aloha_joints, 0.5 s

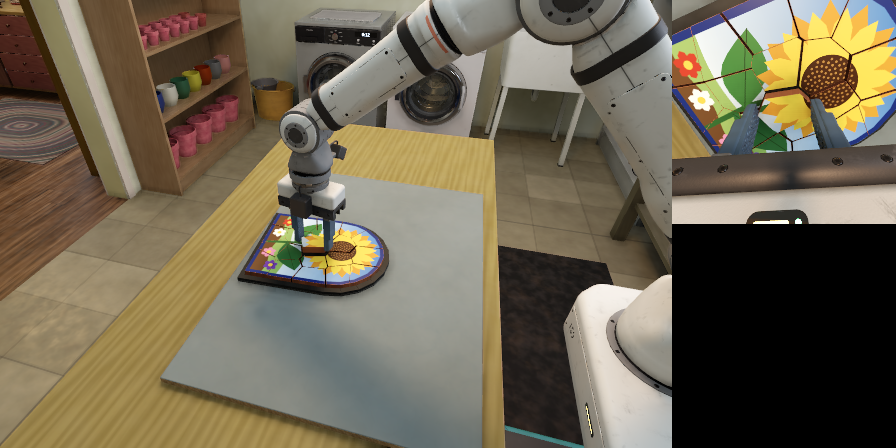R joints 8 37 92 2 51 93, 635 -54 55, -1 0 -100, -98 20 1, 52. Torso joints 492. Camera 423 511 539, 23 -77 -60, -96 -28 -1
[0.136, 0.647, 1.613, 0.027, 0.889, 1.616, 0.47, 0.492]

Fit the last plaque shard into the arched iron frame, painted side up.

[0.133, 0.651, 1.619, 0.027, 0.879, 1.617, 0.44, 0.492]
